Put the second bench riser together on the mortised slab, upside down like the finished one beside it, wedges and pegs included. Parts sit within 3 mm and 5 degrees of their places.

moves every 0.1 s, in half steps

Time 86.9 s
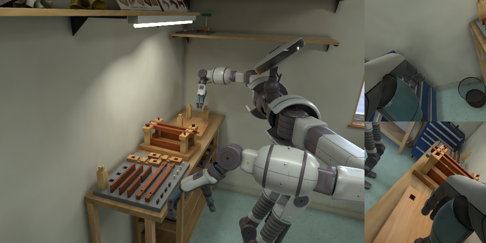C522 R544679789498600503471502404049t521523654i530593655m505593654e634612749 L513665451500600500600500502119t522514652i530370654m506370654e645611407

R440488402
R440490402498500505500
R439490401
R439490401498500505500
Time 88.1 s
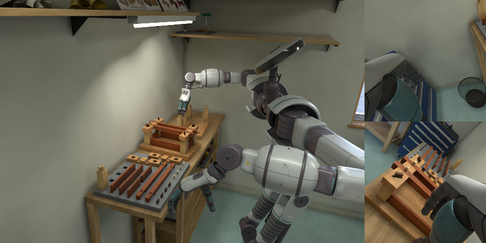C522 R507674729490599505469502405049t521523654i530593655m505593654e628611750 L513665451500600500600500502119t522514652i530370654m506370654e645611407

R439500401498500505500
R440498402501500506500
R440498402501500506500
R440500402
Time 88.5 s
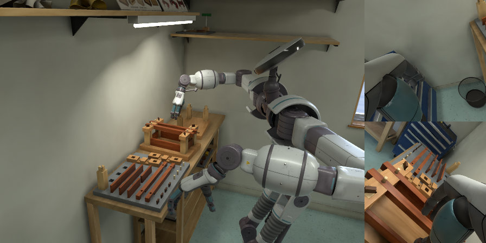C522 R495673709487599506469502405049t521523654i530593655m505593654e617612750 L513665451500600500600500502119t522514652i530370654m506370654e645611407

R444500405500500504500
R461500437
R485500474
hold
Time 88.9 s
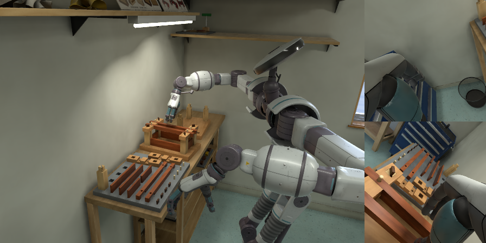C522 R488673698486599506469502405049t521523654i530593655m505593654e607612749 L513665451500600500600500502119t522514652i530370654m506370654e645611407

hold
hold
hold
R472500460501500502500
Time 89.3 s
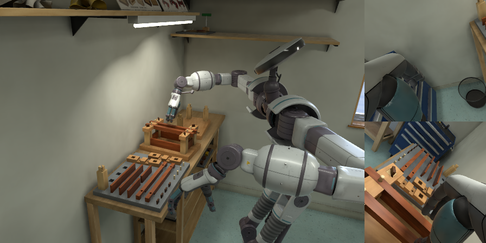C522 R488673698485599506469501405049t521523654i530593655m505593654e608612749 L513665451500600500600500502119t522514652i530370654m506370654e645611407

R449500422502500504500e437494493
R437500397502500504500e418496486
R435498396500502504500e416496482
R438504394500500504500e413500480
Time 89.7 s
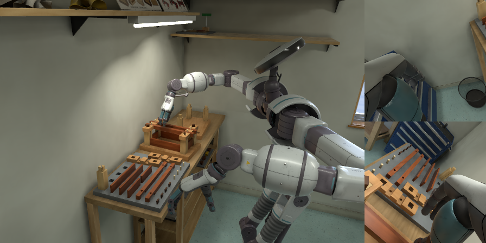C522 R477673680483598507468501405049t521523654i530593655m505593654e593612747 L513665451500600500600500502119t522514652i530370654m506370654e645611407

R442500401
R444500401502500504500
R439498401501502506500
R439502401
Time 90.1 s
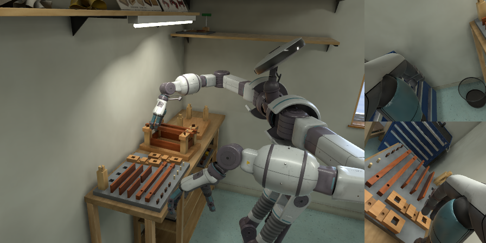C522 R463673658480598508467501405049t521523654i530593655m505593654e575612741 L513665451500600500600500502119t522514652i530370654m506370654e645611407

R441502400500500504500
R442500401501500506500e414494455
R442502401501500506500e417492451
R443500403e417494447
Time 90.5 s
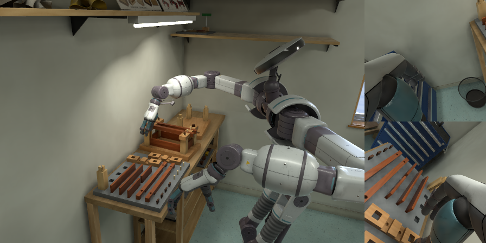C522 R451673637478597509467501405049t521523654i530593655m505593654e556611732 L513665451500600500600500502119t522514652i530370654m506370654e645611407

R443504405500500504500e420498443
R445508409
R447508412501500506500
R450512415
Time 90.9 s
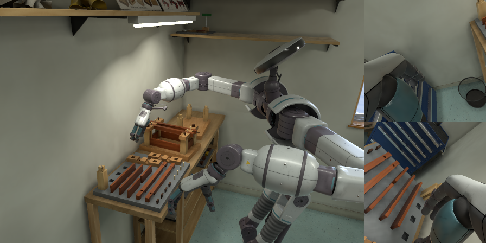C522 R440675619475596509467501405049t521523654i530593655m505593654e540612719 L513665451500600500600500502119t522514652i530370654m506370654e645611407

R452512419500500504500e438500439
R451512421502500504500
R451514421503502505500
R453516420
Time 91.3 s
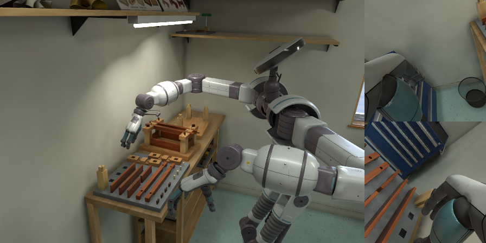C522 R430677602474596511467501406049t521523654i530593655m505593654e527612705 L513665451500600500600500502119t522514652i530370654m506370654e645611407

R453516420500500504500e449506431
R453514420500500504500e453504429
R454514422500500504500e454506427
R454516422500500504500e457510425
